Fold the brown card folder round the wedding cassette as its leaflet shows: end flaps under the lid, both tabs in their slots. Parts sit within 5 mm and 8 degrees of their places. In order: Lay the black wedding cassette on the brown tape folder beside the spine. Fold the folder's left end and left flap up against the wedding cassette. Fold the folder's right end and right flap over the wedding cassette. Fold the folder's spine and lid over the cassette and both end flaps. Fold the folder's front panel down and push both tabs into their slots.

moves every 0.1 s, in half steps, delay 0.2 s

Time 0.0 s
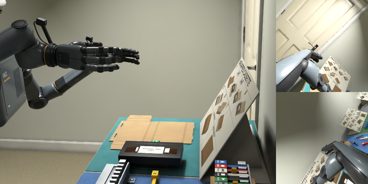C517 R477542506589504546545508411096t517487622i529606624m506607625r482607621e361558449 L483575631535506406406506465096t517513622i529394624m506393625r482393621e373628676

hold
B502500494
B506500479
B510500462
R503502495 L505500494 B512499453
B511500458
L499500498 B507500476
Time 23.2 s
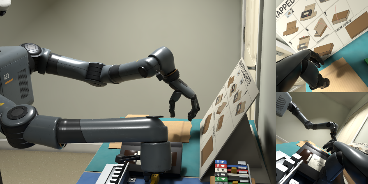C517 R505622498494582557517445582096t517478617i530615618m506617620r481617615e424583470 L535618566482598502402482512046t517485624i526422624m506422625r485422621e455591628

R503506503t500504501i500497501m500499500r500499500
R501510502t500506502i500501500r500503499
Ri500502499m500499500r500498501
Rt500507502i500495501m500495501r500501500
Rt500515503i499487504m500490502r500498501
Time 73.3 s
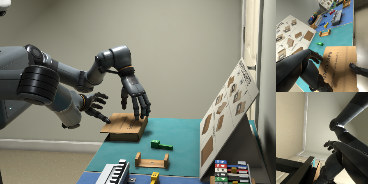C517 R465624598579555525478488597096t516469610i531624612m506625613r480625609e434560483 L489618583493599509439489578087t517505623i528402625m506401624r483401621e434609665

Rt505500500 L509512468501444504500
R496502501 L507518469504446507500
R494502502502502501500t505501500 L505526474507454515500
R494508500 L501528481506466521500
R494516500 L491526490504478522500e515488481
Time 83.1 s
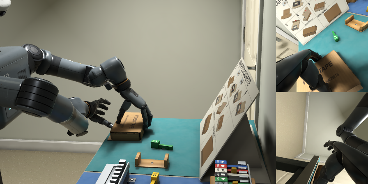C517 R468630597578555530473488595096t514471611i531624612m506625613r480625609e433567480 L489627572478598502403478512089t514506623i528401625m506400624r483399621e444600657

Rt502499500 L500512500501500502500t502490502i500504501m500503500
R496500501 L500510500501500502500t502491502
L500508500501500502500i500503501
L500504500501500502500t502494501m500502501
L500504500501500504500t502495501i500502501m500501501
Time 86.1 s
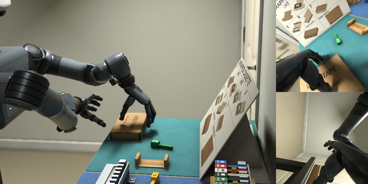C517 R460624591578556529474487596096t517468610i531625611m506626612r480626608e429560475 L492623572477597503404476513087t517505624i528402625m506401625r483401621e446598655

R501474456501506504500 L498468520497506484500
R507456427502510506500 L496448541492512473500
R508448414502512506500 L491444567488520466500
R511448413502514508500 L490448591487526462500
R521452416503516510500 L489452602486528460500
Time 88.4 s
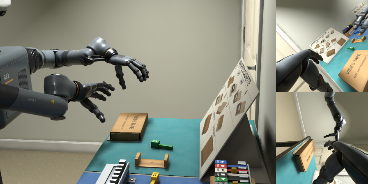C517 R470600548573567512501480598096t517468610i531625611m506626612r480626608e386546451 L491598613536591477424542549087t517505624i528402625m506401625r483401621e394586699

done
